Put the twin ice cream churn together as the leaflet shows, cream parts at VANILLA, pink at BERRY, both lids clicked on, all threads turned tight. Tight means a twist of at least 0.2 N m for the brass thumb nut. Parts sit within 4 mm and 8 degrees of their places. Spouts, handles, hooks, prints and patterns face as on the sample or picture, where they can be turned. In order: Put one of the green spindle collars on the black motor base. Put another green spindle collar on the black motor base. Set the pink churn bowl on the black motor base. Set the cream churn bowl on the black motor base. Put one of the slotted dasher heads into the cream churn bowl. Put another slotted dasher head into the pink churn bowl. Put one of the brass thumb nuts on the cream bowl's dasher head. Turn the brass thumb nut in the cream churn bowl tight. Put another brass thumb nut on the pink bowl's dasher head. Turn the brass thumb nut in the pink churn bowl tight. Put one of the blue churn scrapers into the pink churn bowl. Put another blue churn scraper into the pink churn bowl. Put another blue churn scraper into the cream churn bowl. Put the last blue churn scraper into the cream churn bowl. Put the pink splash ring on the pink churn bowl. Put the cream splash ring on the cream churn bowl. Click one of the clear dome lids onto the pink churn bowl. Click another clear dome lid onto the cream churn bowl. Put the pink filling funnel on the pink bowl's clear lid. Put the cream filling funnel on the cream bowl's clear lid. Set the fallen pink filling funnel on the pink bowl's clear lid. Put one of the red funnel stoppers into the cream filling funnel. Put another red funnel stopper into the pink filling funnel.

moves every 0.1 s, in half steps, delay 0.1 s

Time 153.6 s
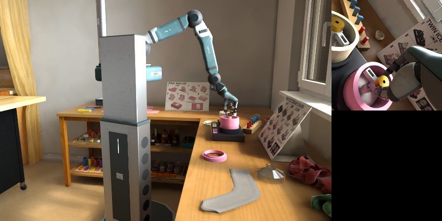C511 R599578634497600496600503506018t515523624i515567625m507545562e541442630

Rt500493500i500509500m500498508
Ri500503500m499500507
hold
R499500501501502499500m500500503
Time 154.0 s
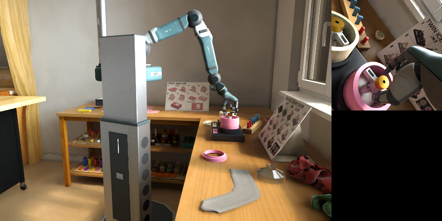C511 R599578634497600496600503506032t515514624i515579625m506543572e541442630

R490500499506508497500m500500502
R480502498507512495500
R476504497506508497500
R480504495501504499500
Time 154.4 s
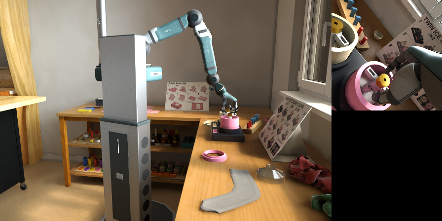C511 R596578634500600500600500500032t515514624i515579625m506543574e541441630

R485502487500504500500
R486500477500506500500
R480500477
R475500486500504500500i500496500
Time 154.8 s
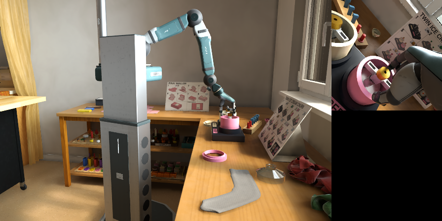C511 R593578630500600500600500497033t515514624i515582625m506544574e541441628

R474500498500500500500
R475500510i500496500
R481500521500496500500
R489500527500494500500
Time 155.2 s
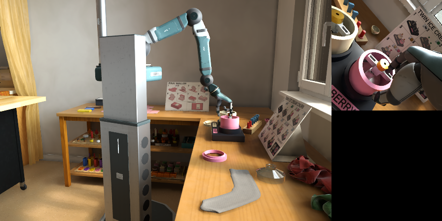C511 R588578630500600500600500497032t515514624i514580625m506544574e540440628

R499500534500492500500i502498501
R511502539499490501500i502501501
R521502530i502505501
R528502520500496500500i501508501
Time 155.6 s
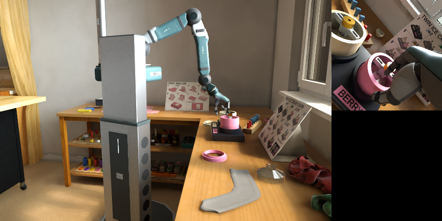C511 R588578636500600500600500502029t515514624i515572625m506543574e540440632

R530500506i500509500
R526500492500502500500i499509500
R522500479500504500500i499507500
R515500471500506500500
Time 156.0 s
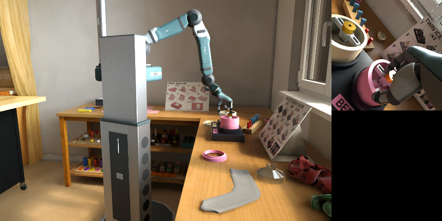C511 R593578637500600500600500502032t515514624i517580626m506544574e541441631

R503500467500508500500
R493500469500508500500i499499499
R483500477i499497499
R477498487i499496500
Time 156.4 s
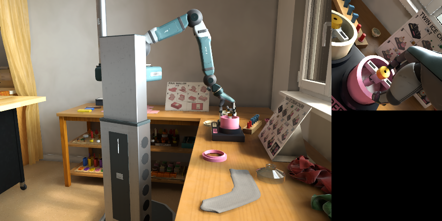C511 R593579630500600500600500497034t515514624i515583625m506544574e541441628

R474498498i500496500
R476500508
R483502519500496500500i501496500
R487502529500494500500
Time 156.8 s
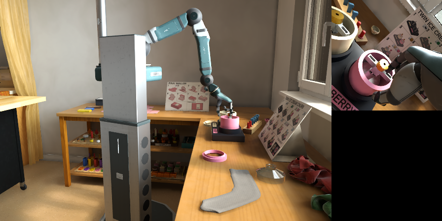C511 R588578630500600500600500497033t515514624i513582625m506544574e540440628

R496500537500492500500i503496500
R508502542499490501500
R522502533499492501500i502504501
R528504520i501507501
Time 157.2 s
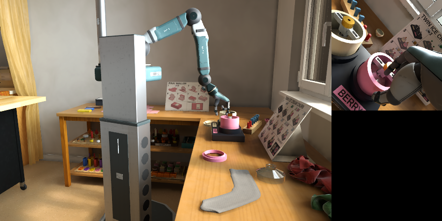C511 R588578636500600500600500501028t515514624i516572624m506543574e540440632

R530502506i500508501
R528500493500502500500i499509501
R523498480500504500500
R514500472500506500500i498506500
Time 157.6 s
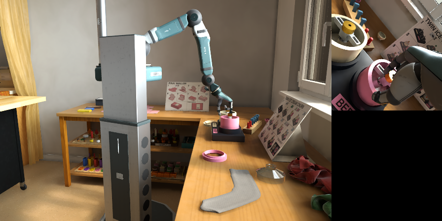C511 R593578637500600500600500502032t515514624i517579626m506544574e541441631

R503500467500506500500
R493500469500506500500
R483500477500506500500i499498499
R477500487i500497500
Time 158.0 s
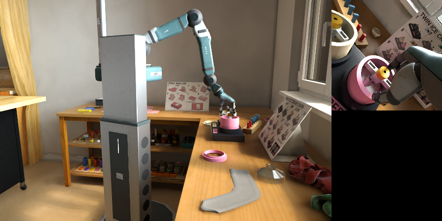C511 R593578630500600500600500497034t515514624i515583626m506544574e541441628

R476500497i500496500
R476500508500498500500i501496500
R480500519500496500500i501496500
R487500529500494500500i502495500
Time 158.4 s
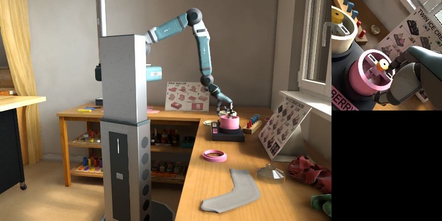C511 R588578630500600500600500497034t515514624i513582625m506544574e540440628

R498500536500492500500
R509502541500490500500i503500500
R522502533500492500500i502505501
R527502521i501508501
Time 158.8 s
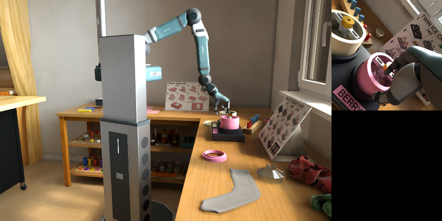C511 R588578636500600500600500501028t515514624i516572625m506543574e540440632

R529502507i500509501
R526500492500500500500i499509500
R522500479500504500500i499506500
R514500472500506500500
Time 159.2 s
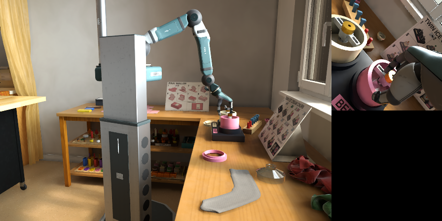C511 R593578636500600500600500502033t515514624i517581626m506544574e541441631

R501500469500506500500i498501500
R491500471500506500500i499498500
R483500477500506500500i499497500
R477500487i500496500
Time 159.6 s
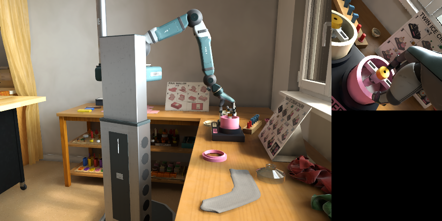C511 R593578630500600500600500497034t515514624i515583626m506544574e541441628

R474500498
R476500508500498500500i500497500
R481500521500496500500i501497500
R487500529500494500500i502495500
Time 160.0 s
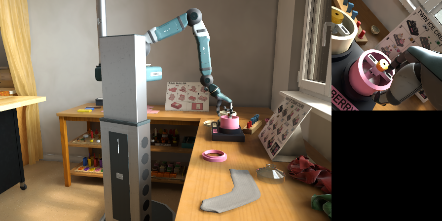C511 R588578630500600500600500497033t515514624i513582625m506544574e540440628

R498500536499492501500
R509502541499490501500
R522502533500492500500i502505500
R527502521i501508500
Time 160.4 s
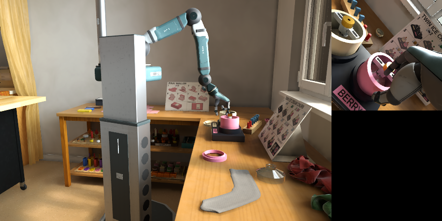C511 R588578636500600500600500501028t515514624i516572625m506543574e540440632

R529500507500498500500i500509500
R528500493500502500500i499509501
R522500479500504500500i499507501
R513500471500506500500
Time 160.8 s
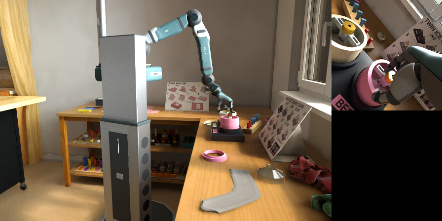C511 R593578636500600500600500502033t515514624i517581625m506544574e541441631

R501500469500506500500i499500500
R491500471500506500500
R482500478500506500500i499497500
R480500487i499496500
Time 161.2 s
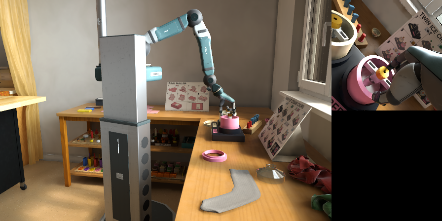C511 R593578630500600500600500497034t515514624i515583626m506544574e541441628

R487500494
R494500497i500497499
Ri500497499
Ri501498500
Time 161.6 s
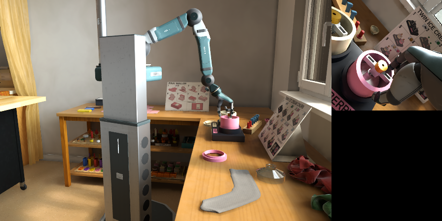C511 R591579629500600500600500496032t515514624i514579625m506544574e540440627

R501500499t500504500i501494500
R510500492500502500500
R516500488t500505500i500495500
R528498499500500500500t500504500i500496500
R536498517500496500500t500504500
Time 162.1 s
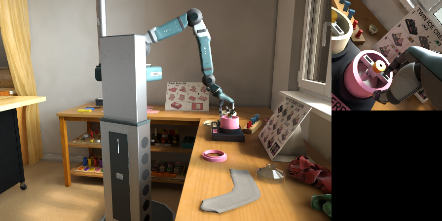C511 R593579627500600500600500495025t515518624i515574625m506544574e541441626

R530500530500494500500t500501500i500499500
R517500532500494500500t500505499i500495499m500500499
R508500521500496500500t500502500i500499500m500500499
Rt500506499i500494499m500500498
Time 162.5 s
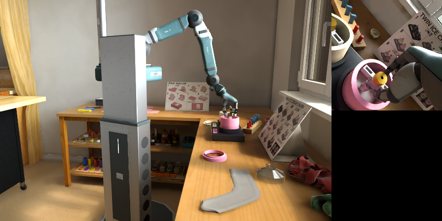C511 R599578633500600500600500499020t515522624i515570625m506543574e542442630

R499500501t500501500i500499500m500500501
Rt500499501i500502501
Rt500502501i500498501
Rt500503500
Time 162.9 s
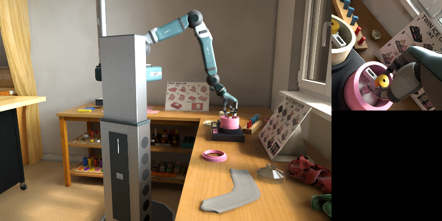C511 R599578633500600500600500499018t515524624i516570625m506543574e541442630

Rt500506500i500495500
Rt500506500i500494500
Rt499500500i500499500
Rt500504498i500494498m500500499
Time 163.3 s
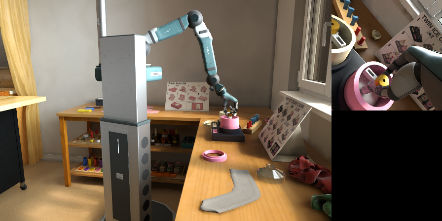C511 R599578633500600500600500499013t515527625i515567626m506543574e541442630

Rt501509497i501489497m500500497
Rt502513497i502486496
Rt501512497m500500497
Rt501513497m500500497
Rm500500497
Rm500500497
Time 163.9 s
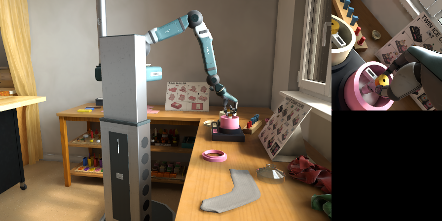C511 R599578633500600500600500499011t515528624i516565625m506544570e541442630

Rm500500497
hold
Rm500500497
hold
Rm500500497
hold
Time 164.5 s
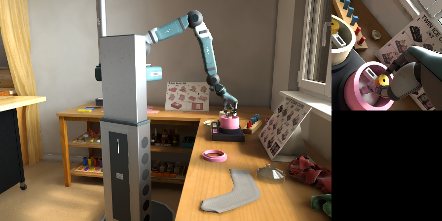C511 R599578633500600500600500499011t515528624i516565625m506544564e541442630

hold
Rm500501499
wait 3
Rt501507498i501493498m500500501
Rt500496500i500504500m500500502
Rt498495500i502505500m500499503
Rt493497500i507503500m500499503
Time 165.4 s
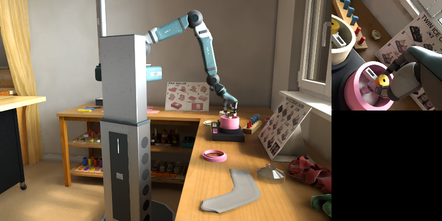C511 R599578633500600500600500499015t515526624i516568625m506544565e541442630

Rt487502500i512498500m500500503
Rt485507500i514493500
Rt489509500i510492500m500500502
Rt498510500i502490499
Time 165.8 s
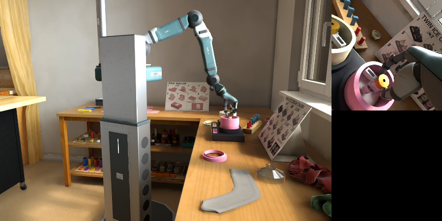C511 R599578633500600500600500499009t500530624i531564626m506544568e541442630

Rt507513499i495488497
Rt511514498i492486496m500500501
Rt512508499i494490497
Rt512507499i494491497
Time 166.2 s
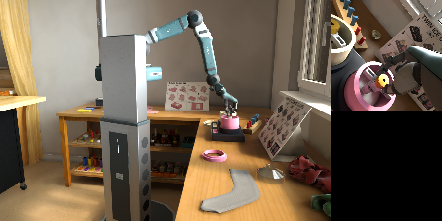C511 R599578633500600500600500499000t501536624i529558625m506544569e541442630

Rt513507498i494491496
Rt512508498i493491496
Rt513510497i493490496
Rt513511496i493490495m500500501
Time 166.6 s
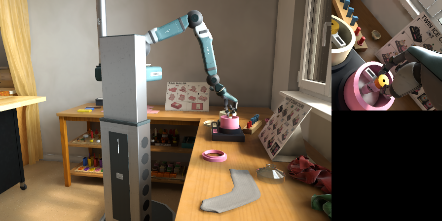C511 R599578633500600500600500499006t506532625i524562626m506544569e541442630

Rt512512496i494489496
Rt512513495
Ri498487496
Rt504498500i498502500
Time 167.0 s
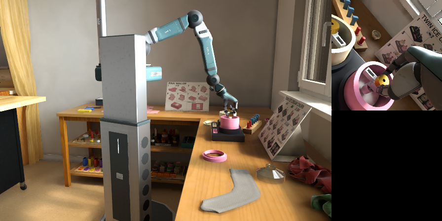C511 R599578633500600500600500499009t515530624i516564626m506544570e542442630

Rt502495500i498505500
Rt501495500i499505500
Rt496496500i504503500
Rt489500500i511500500
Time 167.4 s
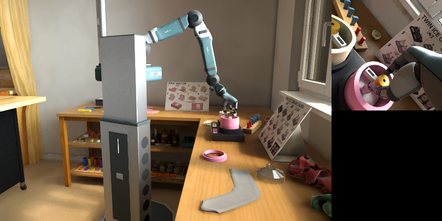C511 R599578633500600500600500499017t516525624i515569626m506544570e541442630

Rt483505500i515495500
Rt485508500i514493500
Rt493510500i506491500
Rt504512499i498489498
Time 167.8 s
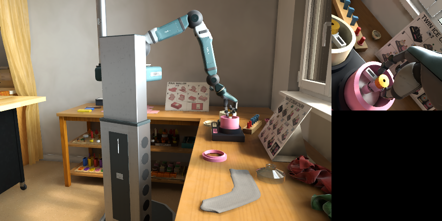C511 R599578633500600500600500499007t499531625i532563626m506544570e541442630

Rt511514498i493486496
Rt512509499i493489496
Rt511507499i494491497
Rt511507499
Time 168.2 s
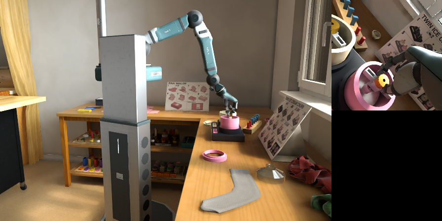C511 R599578633500600500600500499001t503535624i528558625m506544570e541442630

Rt512508498i494491496
Rt512509497i493491496
Rt513510496i492490495
Rt513511496
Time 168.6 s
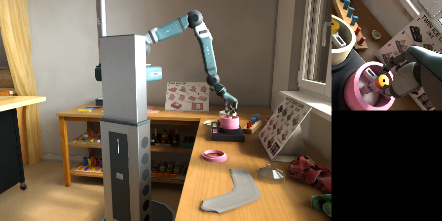C511 R599578633500600500600500499007t507531624i523562626m506544570e542442630

Rt512513496i495488496
Rt511514496
Rt505499500i496502500
Rt503497500i498504500
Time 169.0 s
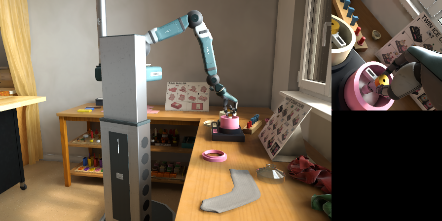C511 R599578633500600500600500499010t515529625i516565626m506544570e542442630

Rt502495500i499505500
Rt499496500i502504500
Rt491498500i508501500
Rt485503500i514497500
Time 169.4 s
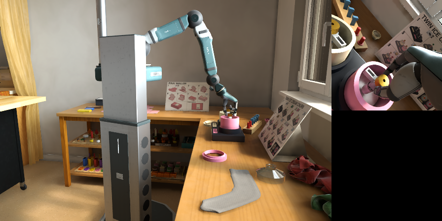C511 R599578633500600500600500499017t514524625i518569626m506544570e541442630

Rt483507500i515493500
Rt490509499i510492499
Rt500511499i501489498
Rt509514499i494487497
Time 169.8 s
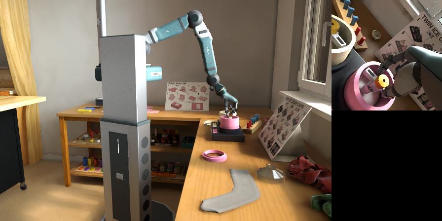C511 R599578633500600500600500499004t499533624i532561625m506544570e541442630

Rt511514498i492486496
Rt512508499i494490497
Ri494491497
Rt512508498i493491496
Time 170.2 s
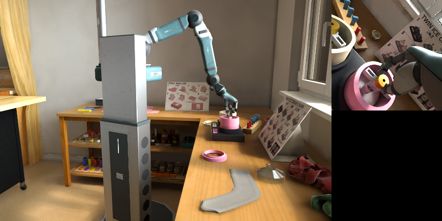C511 R599578633500600500600500499002t503535624i529559625m506544570e541442630

Rt513509498i493491496
Rt513510497i493490496
Rt513511496i493489496
Rt513512495i494488495
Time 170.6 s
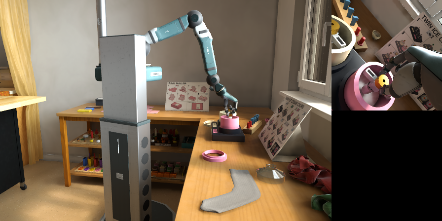C511 R599578633500600500600500499008t508530625i522563626m506544570e541442630

Rt512514495i495487495
Ri498487496
Rt504498500i498503500
Rt502495500i499505500
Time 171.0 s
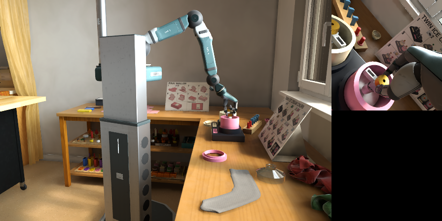C511 R599578633500600500600500499010t516529624i515565626m506544570e542442630

Rt500495500i500505500
Rt494497500i505503500
Rt487501500i512499500
Rt483506500i515494500
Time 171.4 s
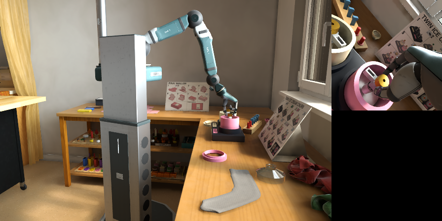C511 R599578633500600500600500499017t511525624i520569626m506544570e541442630

Rt486509500i512492500
Rt495510500i504490499
Rt505513499i496488498
Rt511514498i492486496
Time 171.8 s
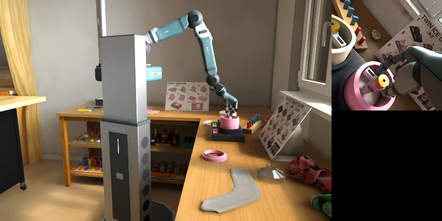C511 R599578633500600500600500499002t500535625i530559625m506544570e541442630

Rt513508499i494490497
hold
Rt512508498i494490496
Rt512509498i493490496
